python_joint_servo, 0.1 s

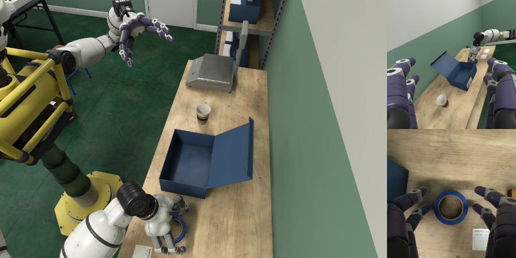R joints 66 35 -56 102 54 -96 136, 831 -254 47, 42 5 -90, 13 -99 0, 135, tips 29 -81 234, 29 80 235, -29 80 235, -29 -80 235. L joints 5 71 40 135 -68 56 -114, 527 385 484, 65 -73 -18, -73 -56 -39, 202, tips 29 117 235, 29 -117 234, -29 -117 234, -29 117 234. Torso joints 574. Camera 916 -504 1061, -10 62 -78, 98 21 4
right.servo_j([1.147, 0.613, -0.972, 1.785, 0.945, -1.669, 2.368])
right.gripper.move(0.135)
right.move_thumb(0.029, -0.081, 0.234)
right.move_index(0.029, 0.080, 0.235)
right.move_middle(-0.029, 0.080, 0.235)
right.move_ring(-0.029, -0.080, 0.235)
left.servo_j([0.094, 1.245, 0.700, 2.349, -1.186, 0.970, -1.994])
left.gripper.move(0.202)
left.move_thumb(0.029, 0.117, 0.235)
left.move_index(0.029, -0.117, 0.234)
left.move_middle(-0.029, -0.117, 0.234)
left.move_ring(-0.029, 0.117, 0.234)
torso.move(0.574)

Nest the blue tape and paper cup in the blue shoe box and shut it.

right.servo_j([1.134, 0.615, -0.974, 1.786, 0.931, -1.651, 2.366])
right.gripper.move(0.136)
right.move_thumb(0.029, -0.080, 0.235)
right.move_index(0.029, 0.081, 0.234)
right.move_middle(-0.029, 0.081, 0.234)
right.move_ring(-0.029, -0.081, 0.234)
